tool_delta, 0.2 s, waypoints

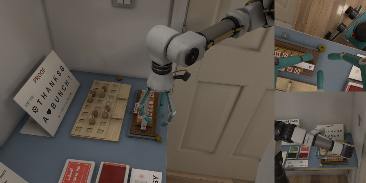R 98 582 553, 4 100 -3, -35 -1 -94, 40, tips 0 -26 199, 23 13 199, -23 13 200. Base. Camera 691, 3 64 77, 100 -5 0

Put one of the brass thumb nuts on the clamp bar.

R519501539502495475501i500500500m500500500 B500500500
